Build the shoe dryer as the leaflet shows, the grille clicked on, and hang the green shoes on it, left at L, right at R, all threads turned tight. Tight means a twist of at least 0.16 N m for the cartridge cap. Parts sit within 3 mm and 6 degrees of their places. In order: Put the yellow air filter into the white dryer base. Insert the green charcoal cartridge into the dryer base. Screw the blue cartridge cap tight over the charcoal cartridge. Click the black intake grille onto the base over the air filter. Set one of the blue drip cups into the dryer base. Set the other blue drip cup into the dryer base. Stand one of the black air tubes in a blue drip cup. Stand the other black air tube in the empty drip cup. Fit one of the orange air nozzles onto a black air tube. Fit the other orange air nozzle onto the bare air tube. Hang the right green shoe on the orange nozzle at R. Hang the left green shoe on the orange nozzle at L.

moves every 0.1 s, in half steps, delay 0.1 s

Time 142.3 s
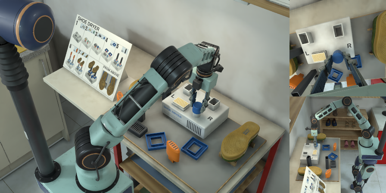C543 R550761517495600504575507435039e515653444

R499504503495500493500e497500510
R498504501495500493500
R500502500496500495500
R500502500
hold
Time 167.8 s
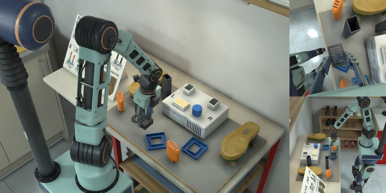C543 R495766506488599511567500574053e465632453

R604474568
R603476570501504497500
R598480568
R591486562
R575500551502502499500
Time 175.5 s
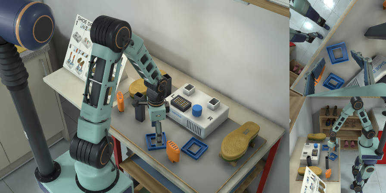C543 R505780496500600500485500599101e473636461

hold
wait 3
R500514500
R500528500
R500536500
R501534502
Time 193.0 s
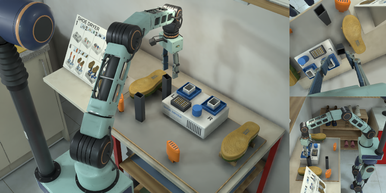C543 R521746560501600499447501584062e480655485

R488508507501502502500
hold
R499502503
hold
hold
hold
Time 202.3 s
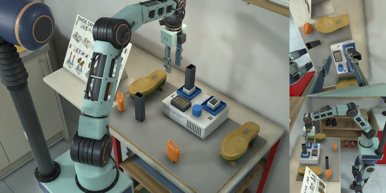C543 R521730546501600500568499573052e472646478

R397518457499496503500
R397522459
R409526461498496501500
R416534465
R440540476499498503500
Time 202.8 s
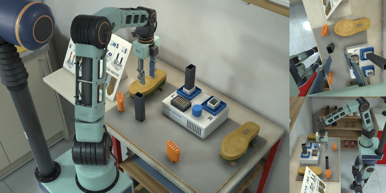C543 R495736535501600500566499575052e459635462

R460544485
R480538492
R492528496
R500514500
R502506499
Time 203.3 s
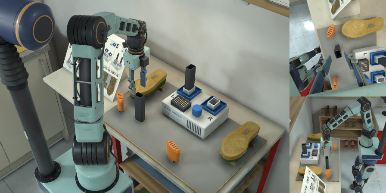C543 R487745532500600500565500576052e457634461

R500502500
hold
hold
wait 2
R502518499500494500500
R503536497500490500500
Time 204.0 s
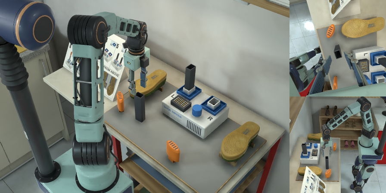C543 R487746532500600500565500576052e457634461

R503550497500492500500
R500556500
R500556500
R501550502
R500538500
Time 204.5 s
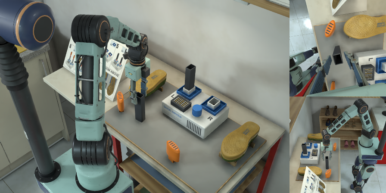C543 R487760532500600500561500579052e458637467

R499524498502500499469
R500510500
hold
R500500500
hold
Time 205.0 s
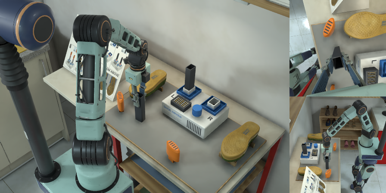C543 R488765532500600500561500579028e459639470

hold
R500498500
R500484500
R500466500
R504442500500498500500
R511424500500494500500
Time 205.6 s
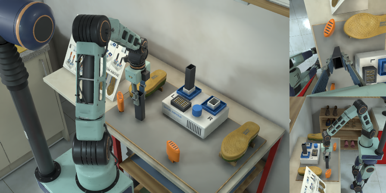C543 R487761531500600500561500579028e458637468

R528410500498486501500
R547404500498478501500
R570416499500464500500
R591436498500454500500
R608458498499446498500
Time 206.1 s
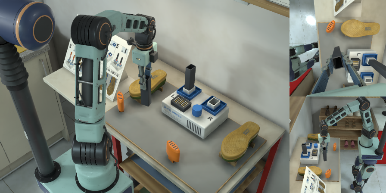C543 R497738531500600500546500589028e461633459

R615478500499444498500
R619490498499440498500
R619492498500440500500
R617494499500440500500
R617494499501440497500
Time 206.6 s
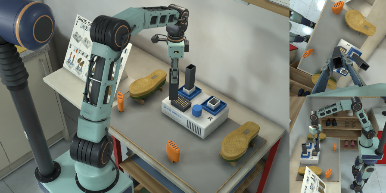C543 R528731531499600500495500600028e474639466

R616494497501440497500
R612496497501444497500
R599500497501450497500
R585506498501456497500
R568514500501466497500
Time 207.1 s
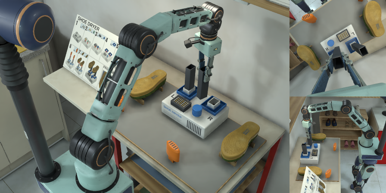C543 R557730530500600499446500584028e493650472

R549520499500476500500
R526520501500486500500
R511518500
R500512500
hold
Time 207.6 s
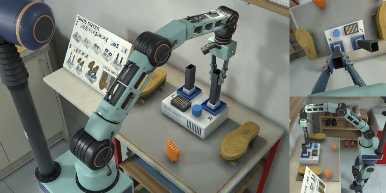C543 R569735530500600499430500571028e502659474

hold
hold
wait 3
R501502502
R503506501502498499500
R503508501
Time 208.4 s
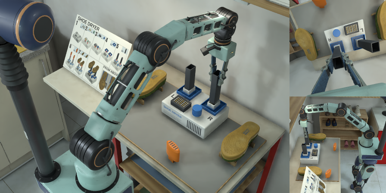C543 R569736530500600500430500571028e502658474

R502508499
R500510500
R500510500
R500510500
R500510500
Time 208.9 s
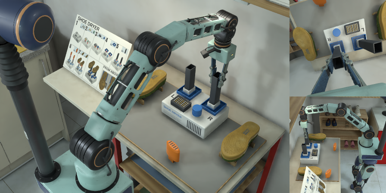C543 R569738530500600500429500571028e502659474

R501510502
R501510502
R501510502
R502510499
R503510501
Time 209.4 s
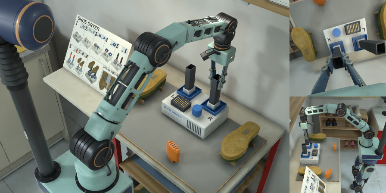C543 R569741530500600500429500571028e502659474

R501510502
R501512502
R501510502
R502510499
R502512499
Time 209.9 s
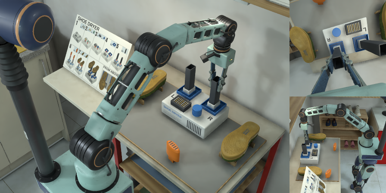C543 R569744530500600500429500571028e503660475

R501512502
R501510502
R501508502
hold
hold
R501500502500500500500
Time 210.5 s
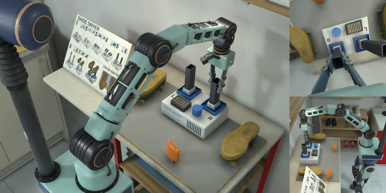C543 R569746530500600500429500571028e503660475

hold
R500500500
hold
R500500500500500500517
hold
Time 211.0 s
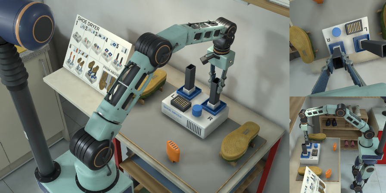C543 R569746530500600500429500571028e503660475

hold
hold
hold
R500490500
R500474500501500497500
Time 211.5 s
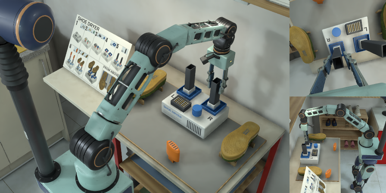C543 R569746530500600500429500571045e503660475

R502456499
R499444498
R499438496500498500500
R493442492500494500500
R476464470504482499500
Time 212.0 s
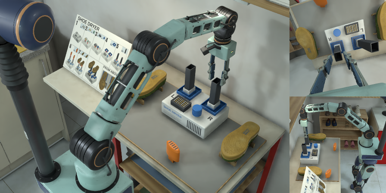C543 R569733530501600500428501570045e501657473

R456494444507464495503
R441520422510450492500
R434536414512444491503
R430546411513442495500
R430548409514442497500
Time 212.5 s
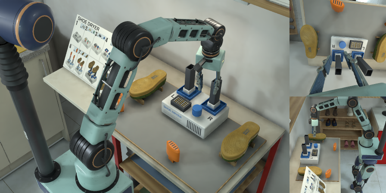C543 R557734515505599509409501542048e488639456

R430548411513442500500
R430548411513442500503
R430548409513440501500
R430546411512442504500
R438544421510446505500
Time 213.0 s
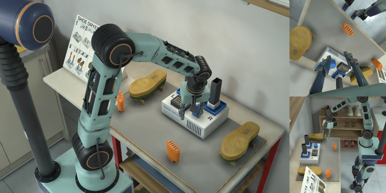C543 R537748488497597525401501483051e477630437

R443540427510450505500
R455534442508460504500
R464532454504470505500
R476528470501480504500
R487524483501488502500
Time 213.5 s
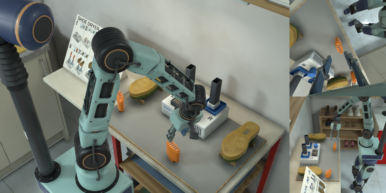C543 R524758472483594529414501449051e477629431

R495514493
R499506498
hold
hold
hold
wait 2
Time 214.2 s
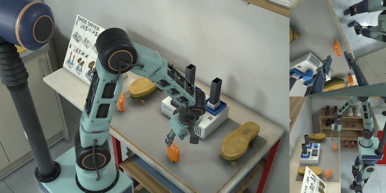C543 R523761471482594529416500446051e479630431

R498518501500496500500
R495538504
R497552503501496502500
R498556501
R499558498
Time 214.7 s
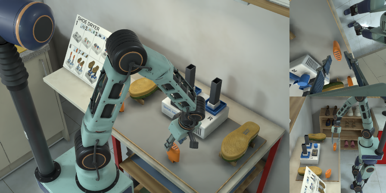C543 R522769471480594528417500444051e485632433

R500552500
R500538500
R500524500499500498472
hold
R500502500
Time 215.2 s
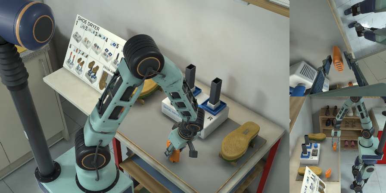C543 R522780471480594528418500443046e496637434

hold
hold
hold
R500498500
R500484500
R500466500500502500504
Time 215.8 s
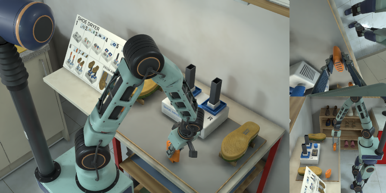C543 R522780471481594528418500443030e496637434

R504442505500504500500
R509426514500510500500
R525414533500522500500
R542412555501534502500
R551420568501544502500
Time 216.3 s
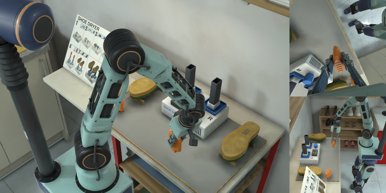C543 R525763474485594530413501451030e482631433

R558428575501550502500
R558430576503552501500
R561430578502552499500
R561430578502552499500
R559430578502552499500
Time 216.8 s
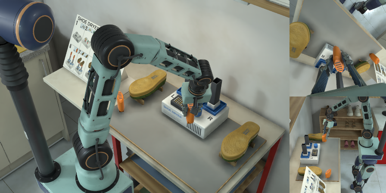C543 R540743494498594533400500495030e476630435

R559428578502554499500
R558432576502554499500
R558432576502552499500
R557434573500550500500
R553442568501548497500
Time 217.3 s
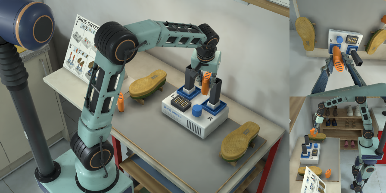C543 R556724515514594530409500542030e479632443

R545460558501542497500
R534492545502530499500
R524522530502520499500
R513532512
R501526502
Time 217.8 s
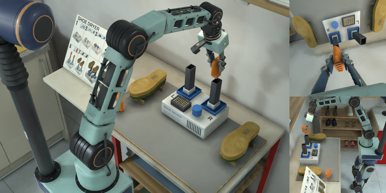C543 R567718529524594524428501570030e485638455

R499514498500500500500
hold
hold
hold
hold
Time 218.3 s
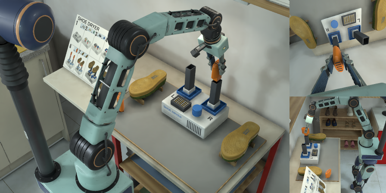C543 R568721529524594524429501570030e485638456

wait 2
R500502500
R499506498499502498500
R499508498
R500508500
R500510500
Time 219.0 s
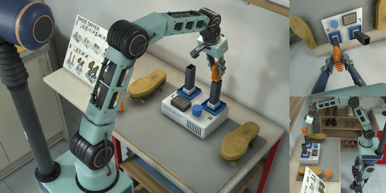C543 R567722529525594523430501571030e485638456

R500512500
R500510500
R500510500
R500510500
R500510500
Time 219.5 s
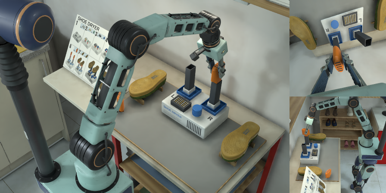C543 R568725529525594523430501571030e486638457

R499510498
R499512498
R500510500
R500510500
R500510500
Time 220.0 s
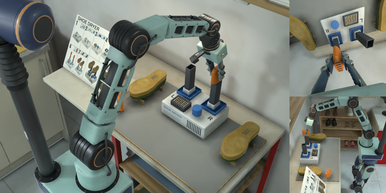C543 R568728529525594523430501571030e486639457

R500510500
R500508500
hold
R500506500500500500500
hold
hold
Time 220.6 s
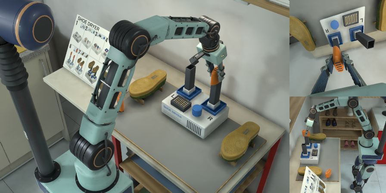C543 R567729529525594524430501571030e486639457

R500500500
hold
hold
hold
R500500500500500500517
hold
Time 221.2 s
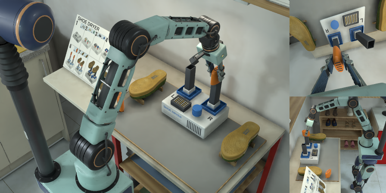C543 R568729529525594524430501571030e486639457

hold
hold
R497496497
R489484489
R482470481
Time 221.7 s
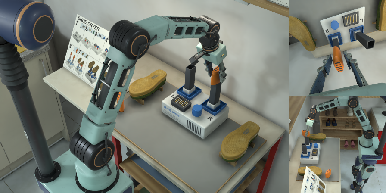C543 R567729529525594523430501571047e486639457

R476458475
R473452474
R474452476
R463462480498496501500
R438478489498488501500
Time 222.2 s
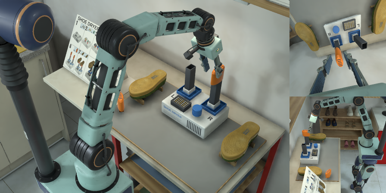C543 R561718523526594524430501571047e479634450

R413496501499480503500
R396520513499472503500
R393540523496470501500
R392552530496468501500
R392554532497468503503
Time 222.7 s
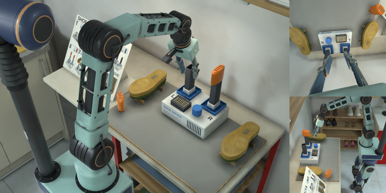C543 R535722525519594527415502553047e468629442

R394554531497468503500
R396554530499468503500
R392556532499468503500
R392554532499468503500
R394554531497468503500
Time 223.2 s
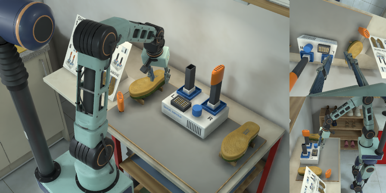C543 R507736533509595530403501526050e465629443

R394554531497468503500
R396554530498468501500
R400552529498470501500
R405550527499472503500
R419546524499476503503
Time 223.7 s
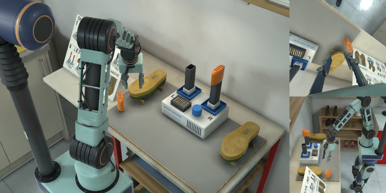C543 R479751541500596528400501497050e465631451

R437540519500480500500
R452532514500486500500
R470524507501492502500
R489516504501496502500
R496510501
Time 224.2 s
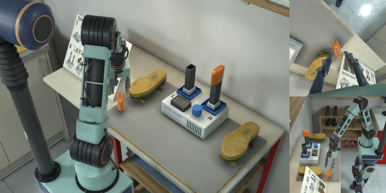C543 R465760545496596527401500483053e465634460

hold
hold
hold
hold
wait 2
R501518502
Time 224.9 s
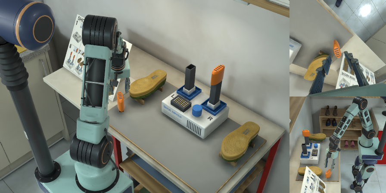C543 R465761545495596527401500483053e466635461

R501538504500502500500
R500554504
R499558503
R500556500
R502552499
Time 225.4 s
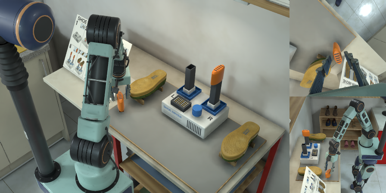C543 R465773546495596527401500484053e467638468

R500538500
R499524498500502500470
R500510500
hold
hold
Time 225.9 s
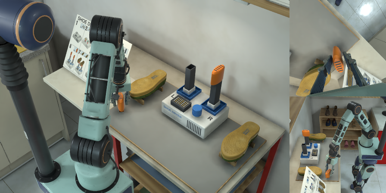C543 R465780546496596527401500484037e468642474

hold
R500500500
R500498500
R500484500500498500504
R502464499500500500500
R508440499
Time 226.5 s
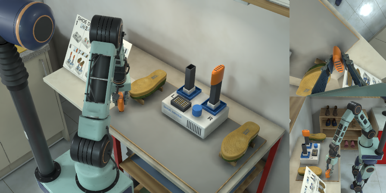C543 R465779546496596527401500484030e468642473

R516420503500506500500
R534406505500512500500
R553400506498518501500
R573408507498526501500
R587420510500530500500
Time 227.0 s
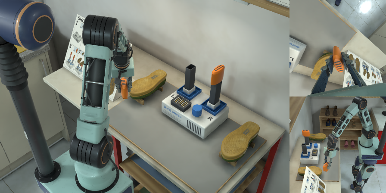C543 R470760547497596528400500491030e466634460

R599428512499534498500
R604434510499536498500
R607438511500536500500
R605440512500536500500
R607440511499538498500
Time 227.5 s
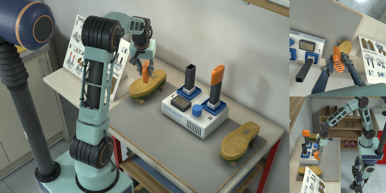C543 R498737549506596527403500524030e468633456

R607440511499538498500
R604442510501536497500
R602444511501534497500
R598452510500534500500
R591466509500532500500
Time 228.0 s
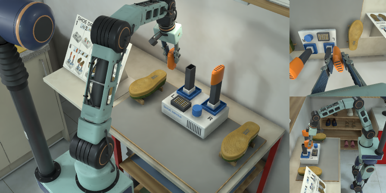C543 R526721552515596522416500555030e474636461

R571494508501524497500
R551512506501518497500
R527524503
R509522501
R500512500
